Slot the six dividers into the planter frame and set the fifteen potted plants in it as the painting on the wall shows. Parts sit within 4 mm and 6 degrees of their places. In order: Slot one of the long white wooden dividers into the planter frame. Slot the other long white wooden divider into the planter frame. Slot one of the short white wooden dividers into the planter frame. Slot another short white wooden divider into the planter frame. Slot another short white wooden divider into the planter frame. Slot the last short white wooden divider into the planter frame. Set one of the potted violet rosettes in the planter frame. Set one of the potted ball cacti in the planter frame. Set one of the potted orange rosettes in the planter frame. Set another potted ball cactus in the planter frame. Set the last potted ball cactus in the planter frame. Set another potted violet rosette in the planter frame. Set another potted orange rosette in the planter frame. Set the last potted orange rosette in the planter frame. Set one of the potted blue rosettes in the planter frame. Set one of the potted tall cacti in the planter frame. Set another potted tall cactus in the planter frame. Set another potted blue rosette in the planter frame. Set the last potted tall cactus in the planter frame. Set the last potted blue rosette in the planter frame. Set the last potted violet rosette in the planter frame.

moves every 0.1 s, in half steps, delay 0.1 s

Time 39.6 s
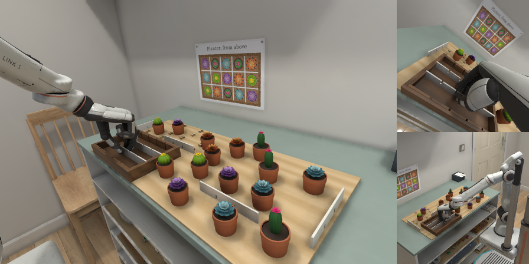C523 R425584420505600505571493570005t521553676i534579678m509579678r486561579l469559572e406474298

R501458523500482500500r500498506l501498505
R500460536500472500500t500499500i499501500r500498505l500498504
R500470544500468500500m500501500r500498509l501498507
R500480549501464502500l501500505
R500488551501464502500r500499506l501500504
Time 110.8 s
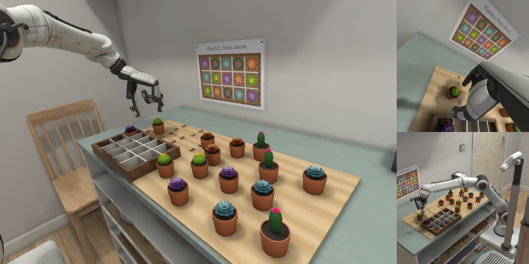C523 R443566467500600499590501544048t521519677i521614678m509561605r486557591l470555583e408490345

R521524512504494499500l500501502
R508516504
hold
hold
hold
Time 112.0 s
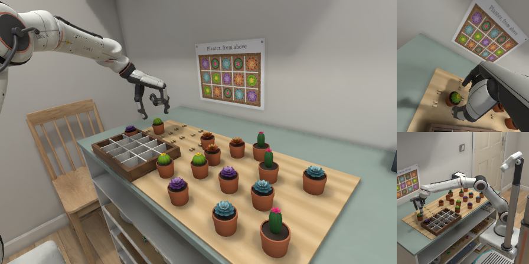C523 R447570470500600500588500548047t521519677i521614678m509561605r486557593l470556585e411492347

hold
R501512496t500505500i500495500
R501528496
R501540497t500505500i500495500
R501542497500500500500t500505500i500495500
R501534497i500495500
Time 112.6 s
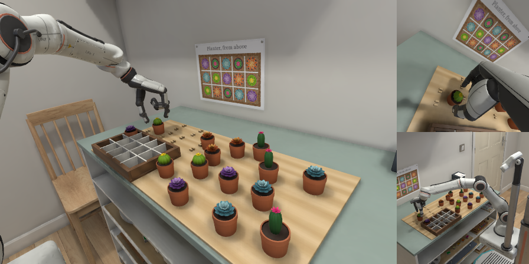C523 R447576470500600500588500548040t521524677i521609678m509561605r486557593l470556585e411493348

R501524496t500505500i500495500
R499512496t500505500i500495500
Rt500506500i500495500
Rt500505500i500495500
Rt500501500i500499500
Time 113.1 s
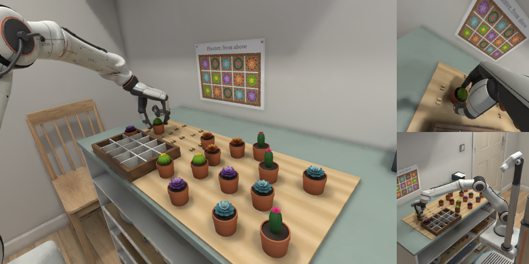C523 R447582470500600500588500548029t521531677i521602678m509561605r486557593l470556585e411494349

Rt501504499i501495499m499500499r500500499l500500498
Rt501507498i501493498m500500495r500500496l501500496
Ri501494499
Rt500508499i500494499m500500495r500500496l501501496
Rt500507499m500500496r500500496l501501496
R501494497i500493499m500500496r500500496
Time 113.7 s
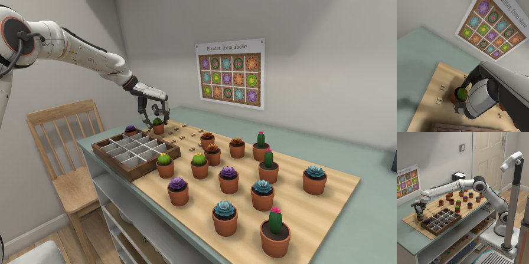C523 R447582470500600500588500548027t521533677i521601678m509561599r486557588l470556580e411494349

R499476496i501493499m500500496r499501496l500501497
R495454491500498500500m500500496r499501497l500501497
R482436472500494500500
R469432451500490500500m500502498r500502498l500501498
R457438434500488500500
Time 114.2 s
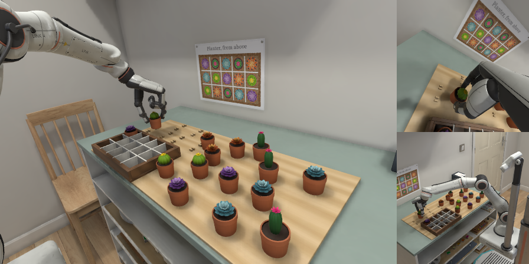C523 R445572466500600500586500550027t521533677i521601678m509562593r486558583l470558575e411491345

R451446424500486500500
R447456419498484501500
R444466417498484501500
R444480416498484501500
R447494419498484501500
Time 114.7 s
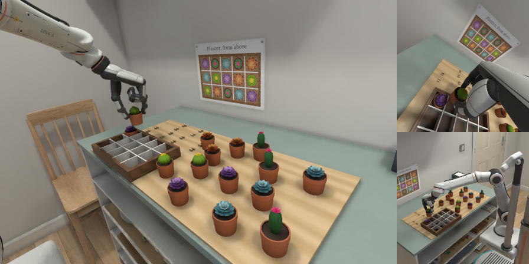C523 R431561446501600501579499562028t521533677i521601678m509563592r486560582l469559574e407478322

R458518434496486501500
R470538455497490503500
R483546476
R494536489
R501520496500500500500
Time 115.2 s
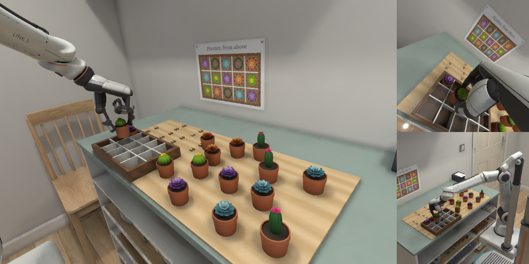C523 R422568434500600500573500569028t521533677i521601678m509563592r486560582l469559574e405475307

hold
hold
hold
hold
hold
R501512497
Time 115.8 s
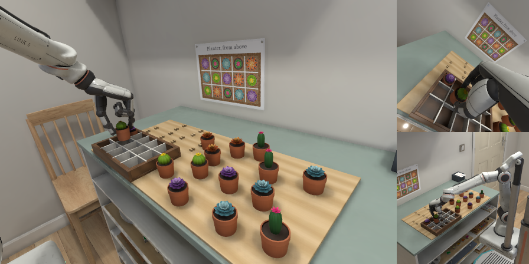C523 R422570434501600500573500569028t521533677i521601678m509563592r486560582l469559574e405475308

R501526497
R501536497
R501536497
R501532497
R501520497
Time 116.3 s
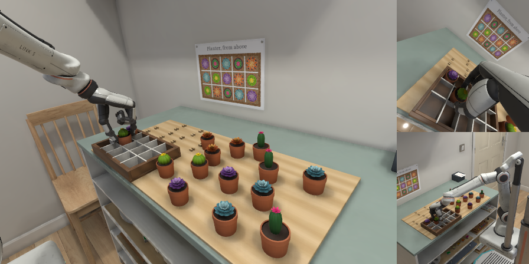C523 R422578433500600500573500569028t521533677i521601678m509563592r486560582l469559574e405475310

R501510497
hold
R499498498
hold
Rt500505499i501494499r500501499
Rt500502500i500498500r500500499
R501500497t500499500i500501500r500499500
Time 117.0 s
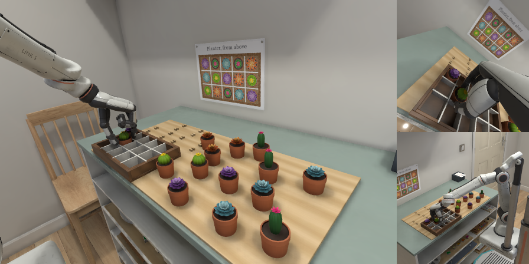C523 R422580433501600500573500569028t521533677i522601678m509563592r486560582l469559574e405475311

Rt500499500i500501500r500500501
R501498497t500498500i500502500
R501494497t500498500i500503500
R502490499t500494500i500506500m500499502r500499502l500499502
R506476498t500489500i500510500m500499507r500498506l501497504
R516460497500498500500m500499510r500498506l501497505
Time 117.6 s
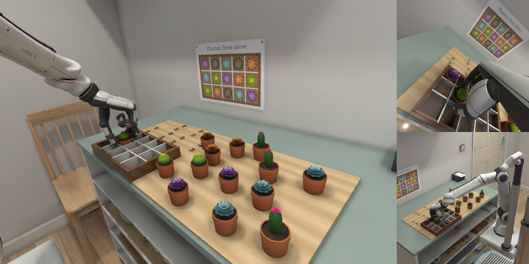C523 R423579433500600500573500569037t521527677i521607678m509563593r486559584l469558575e405475311

R542446492500494500500m500500508r500499506l501497504
R569446487500492500500m500500505l500500502
R590456486501492502500m500500503r499500503l500500503
R600470485500492500500r499500503
R604482484500490500500l501500503
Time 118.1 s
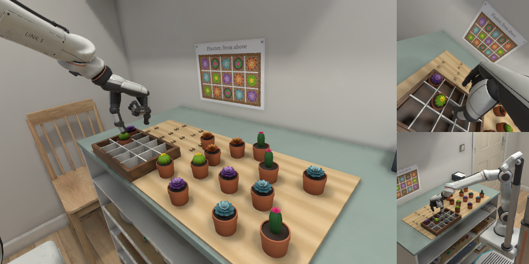C523 R439567431500600500568500573047t521519677i521613678m509562604r486557592l470555582e407474305

R604490484500490500500m500500501
R606496483499490498500l500501502
R608498482501492497500
R606500481501492497500
R604502484501490497500
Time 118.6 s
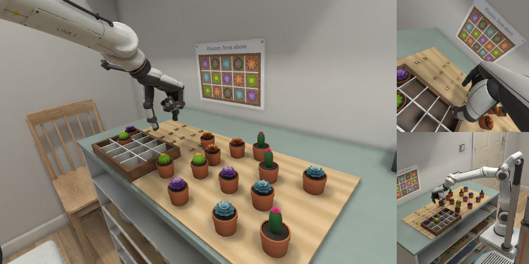C523 R467565427500600500561501579047t521519677i521613678m509562605r486557594l469556585e411474306

R602506484502490499500
R602510482502490499500
R590514484501492497500
R574516488501494497500
R550520491499496498500
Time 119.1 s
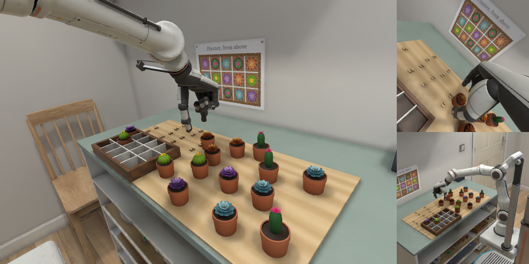C523 R493568424499600500554501584047t521519677i521613678m509562605r486557594l469556585e420477312

R532522493499498498500
R513514495
hold
hold
hold
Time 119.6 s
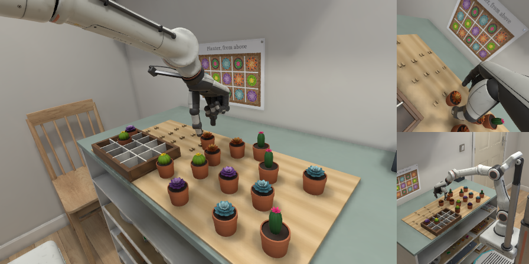C523 R500572423500600499553501585047t521519677i521613678m509562605r486557594l469556585e424478315

hold
hold
R499520496t500506500i500495500
R499540496502500499500
R499548496t500505500i500495500
R499536498t500504500i500495500
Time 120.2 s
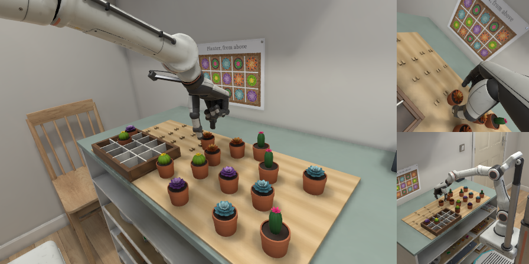C523 R499577422500600500553500585041t521524677i521609678m509562605r486557594l469556585e425478316

R499522498t500504500i500495500
Rt500504500i500495500
Rt500505500i500495500
Rt500505500i500495500
Rt500505500i500495500
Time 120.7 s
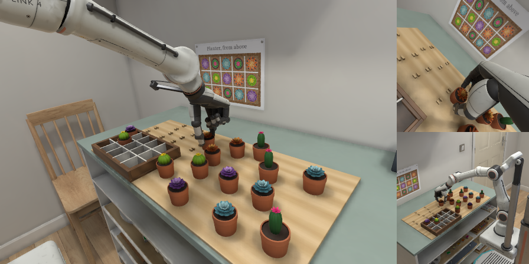C523 R499582422500600500553500585031t521530677i522602678m509562605r486557594l469556585e426479317

Rt500501500i500499500
Rt500504499i500496499m500500499r500500499l501500499
Rt501506498i501493498m500499495r500500496l501501496
Rt501506499
Rt501507499m500500495r500500496l501501496
Ri500494499m500500495r500500496l501501497
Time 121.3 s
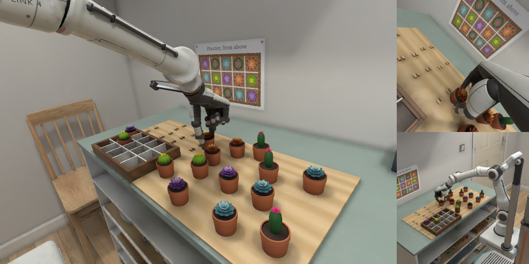C523 R499582422500600500553500585027t521532676i522599678m509561601r486557590l470557581e426479317

R497492497t500507499r500501496l500501497
R493474498500498500500m500500496r500501496l500501497
R482452498500494500500m500500496r500501496l500501497
R455442498500488500500
R426442500500482500500i501493499m500501498r500502498l500500498
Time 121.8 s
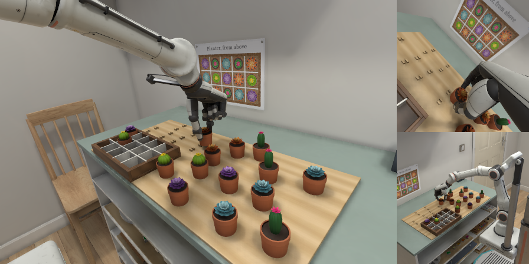C523 R497576422500600500550500587027t521532677i521600678m509561594r486558584l469558576e424478315

R405448501500476500500
R398456499500474500500
R394464500499472503500
R392468501499472503500
R392470501499472503500
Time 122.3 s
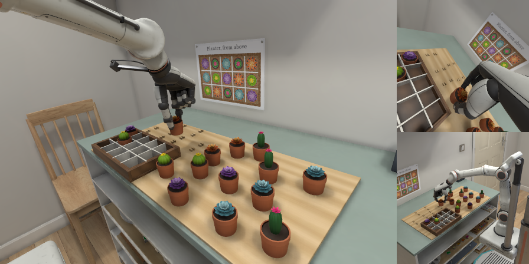C523 R471564423502600500529499596027t521532677i521599678m509562592r486560582l469558574e414474305

R390470499499470503500
R390474499499470504500
R390478499499472504500
R388482500499472503500
R390490499499472503500
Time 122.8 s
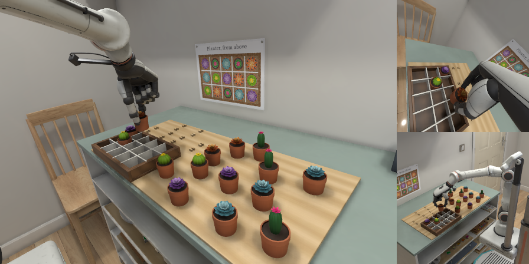C523 R441557423502600500503500600027t521532677i521599678m509562592r486560582l469558574e407473296

R390504499499470504500
R394518500501472504500
R418536500501478504500
R441550501499484503500
R468552500
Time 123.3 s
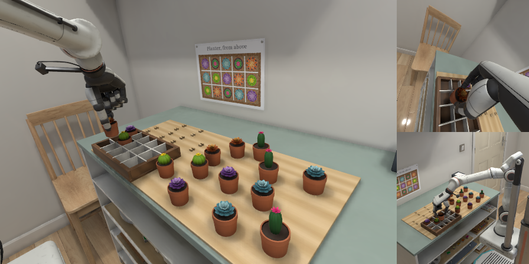C523 R416562424502600500480501598027t521532677i521599678m509562592r486560582l469558574e406473293

R487542498501498504500
R497522497
R499506498
hold
hold
hold
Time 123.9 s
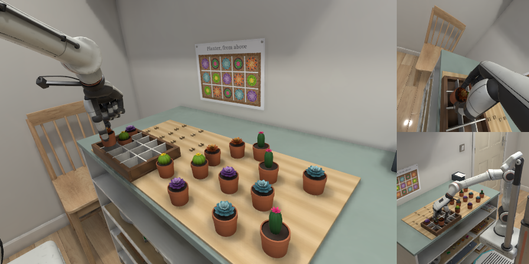C523 R412570424500600500477500597027t521532677i521599678m509562592r486560582l469558574e407473296

hold
R502498499
R504498499
hold
R501498497
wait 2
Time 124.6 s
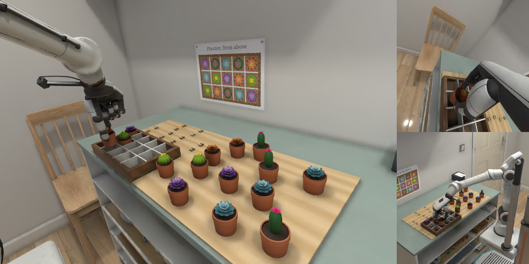C523 R412570424500600500478500597027t521532677i521599678m509562592r486560582l469558574e407473296

R500512500
R500526500
R501536497
R501536497
R501530497
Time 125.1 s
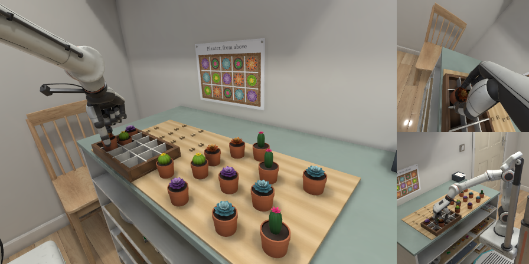C523 R412576424500600500477500597027t521532677i521599678m509562592r486560582l469558574e407473298

R501522497
R499508498
hold
R501500497
hold
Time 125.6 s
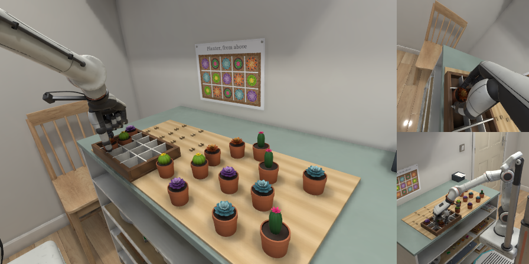C523 R412580424500600500477500597027t521532677i521599678m509562592r486560582l469558574e407474300

Rt500505499i500495499m500501499r500500499
R501502497t500502500i500498500m500501500
Rt500499500i500501500m500499500r500500501
Rt500499500i500502500m500499501r500500501
R501500497t500498500i500502500
R499498498t500498500i500503500
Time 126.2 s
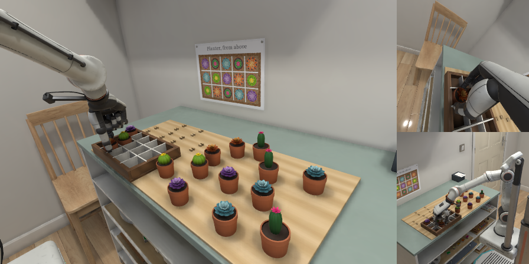C523 R412580424500600500477500597030t521530677i521600678m509562592r486560582l469558574e407474300

R501492497t500495500i500507500m500500502r500500501l500499502
R507474496t500490500i500513500m500499507r500500504l500500504
R515454489i500510500m500500509r500500505l500500505
R536440475500504500500i500505500m500500508r499500505l500500504
R558436459500508500500m499500505
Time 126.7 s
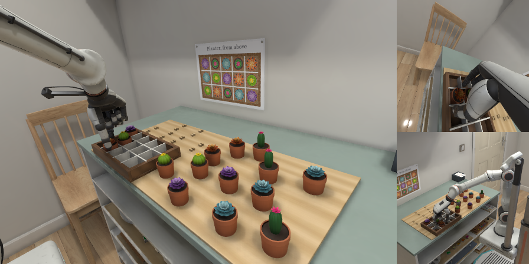C523 R414575423500600500477500597045t521521677i521613678m509561599r486560586l469558578e407473297

R573446448500510500500m499500503r500500503l501500502
R585460439497512499500r500500503l501500502
R590472436497512499500
R592480435497512499500m500500501r500499502l500499501
R594488434497512499500l500499501
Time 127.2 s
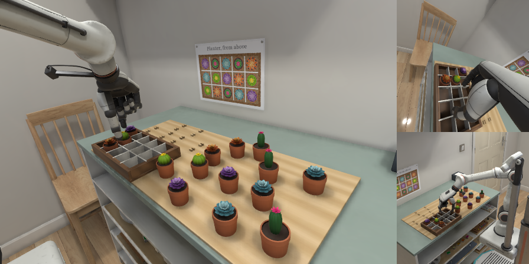C523 R433562409500600501487499599047t521519677i521614678m508562605r486559591l469558582e402474285

R594494434497512499500r500499501
R592502435497512499500r500499501l501499501
R590510436497514499500r500499501
R579524446497512499500l501499501
R563534455497508499500
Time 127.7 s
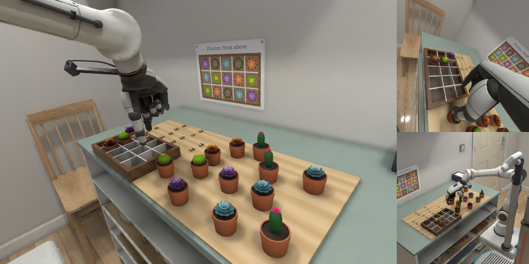C523 R457561392500600501499499600047t521519677i521614678m508562605r486558593l469556584e397474283

R541540471
R520536485497504499500
R506524494
hold
hold
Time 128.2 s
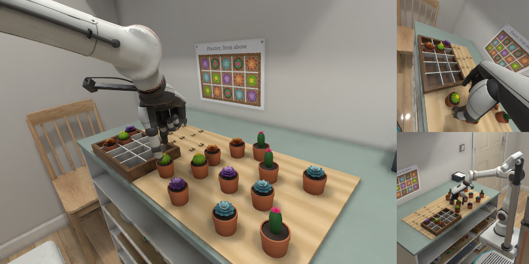C523 R467570386499600500503500600047t521519677i521614678m508562605r486557594l470555584e399474286

hold
R499514498499500498500t500506500i500495500
R499532498
R499542498i500495500
R502542499t500504500i500496500
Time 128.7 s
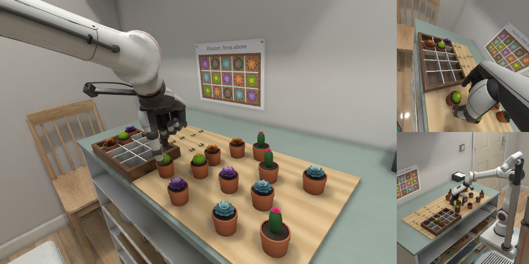C523 R467573385500600499503501600041t521524677i521610678m508562605r486557594l470555584e399474287

R499538498t500504500i500495500
R499528498t501504500
R499514498t501505500i500496500
Rt500505500i500496500
Rt500505500i500496500
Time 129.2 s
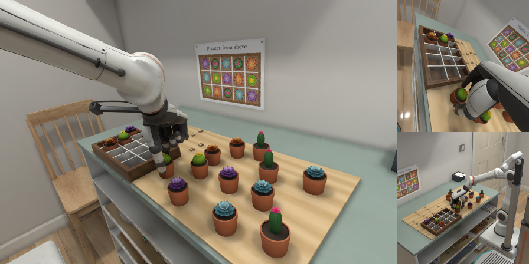C523 R467582385500600499503501600032t522530677i522604678m508561605r486557594l470555584e402473289

Rt500504500i500496500
Rt500501500i500499500
Rt500505499i500495499m500500497r500500498l500500498
Ri500494499m501500495r500500496l501501496
Rt500507499i500493499r500500496
Rt501506499m500500495r500500496l501501496
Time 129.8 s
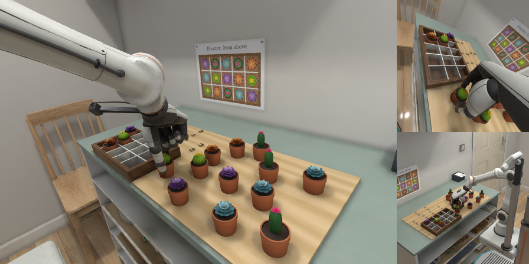C523 R467582385501600500503500600027t521533677i522602678m509562601r486557591l470556581e402473289

R500494500m500500495r500500496l501501497
R498476501m500500496r500501496l500501497
R493456504m500500496r500501496l500501497
R473442520500502500500
R453438535500504500500t500506499m500501497r500501497l500501498
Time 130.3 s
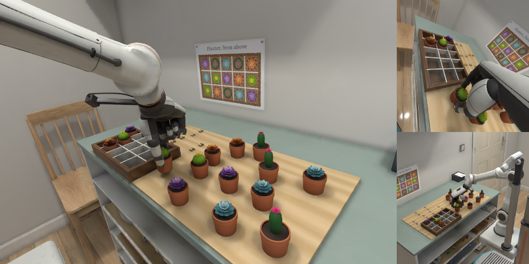C523 R466576386501600500504500600027t522533677i521601678m509562594r486558585l470558576e400474287

R436446547500508500500
R427458552500508500500m500501498r499502498
R423466558500508500500
R419470559501510502500
R417474560503510501500
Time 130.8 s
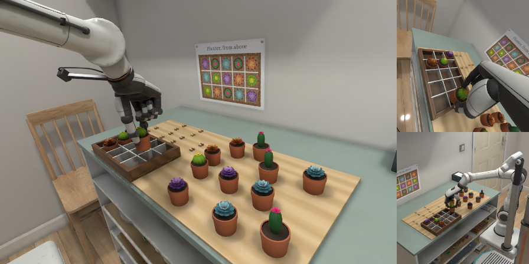C523 R447564401502600499511501599028t521533677i521601678m509563591r485560582l469559575e398474280

R417480560503510501500
R418482562503510501500
R419486559503510503500
R417488560503510503500
R419494559503508501500
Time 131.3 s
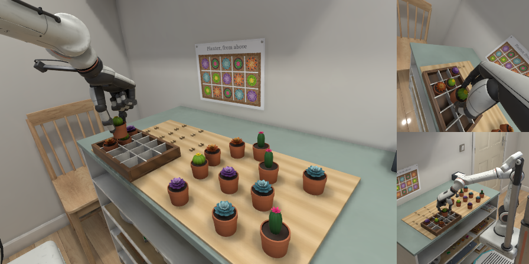C523 R425559417501600499520501598028t521533677i521601678m509563591r485560582l469559574e404474284

R419504559501508502500
R424516555501510502500
R440530546503508501500
R455540534503506503500
R474540517
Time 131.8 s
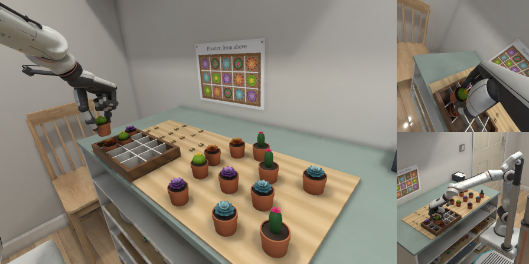C523 R405564432502600499527501596028t521533677i521601678m509563591r485560582l469559574e406473298

R489534506
R498520501
hold
R503496497502500499500
hold
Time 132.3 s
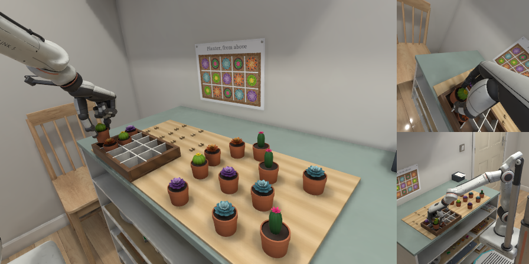C523 R402570434500600500528500596028t521533677i521601678m509563591r485560582l469559574e405474303

hold
R502512499
R502526499t499506499l501500499
R501538497
R501538497
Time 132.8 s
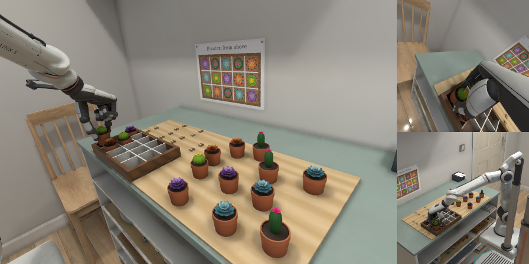C523 R403574434501600500528500596028t521533677i521602678m509563591r485560582l469559574e405474303

R501532497
R501522497
R501508497
hold
hold
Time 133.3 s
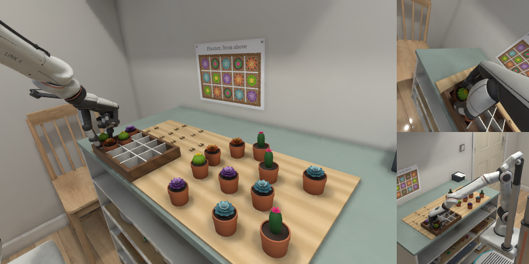C523 R403580434500600500528500596028t520533677i521601678m509563591r485560582l469559574e405474306

R501504497t500503500i500497500
Rt500501500i500500501
Rt500499500i500501500
R501504497t500498500i500502500
R501502497t500497500i500502499
R503496497t500496500i500502499
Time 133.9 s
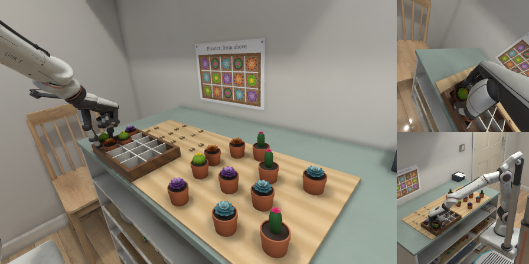C523 R403580434501600500528500596029t520533677i521604678m509563591r485560582l469559574e405474306

R508478493t501488500i501508500m500499505r500498504l500499502
R517458488t501486500i500510500m500500508r501497505l500499505
R538444476500496500500t501491500i500506500m500500509r501496505l500498504
R563444462500494500500i500502500m500500508r500497505l500499502
R583452451500494500500r500500503l500500502
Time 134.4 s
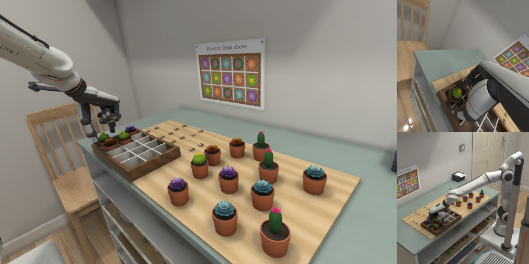C523 R407573432501600500527500596048t521519677i521613678m509562599r486557587l469557578e406474301

R588466447500492500500t500501500m500500503r500500503l501500502
R591480444498492501500t500501500r500500502l501500502
R595484443498492501500r500500503l500500502
R596490442497492499500m500500501l500500502
R595492444497492499500r500501502l500500502
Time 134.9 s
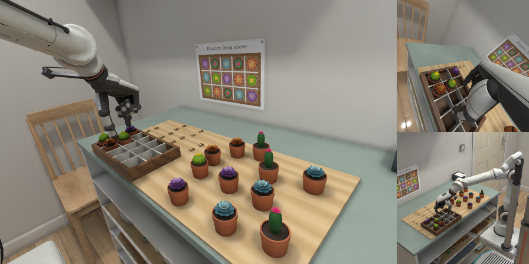C523 R430564418500600501520500598047t521519677i521613678m509562605r486556592l469557581e404474287

R595496443497492499500l501500502
R596496442499492498500l501499502
R596496442499492498500
R596498442497492499500
R595500444497492499500
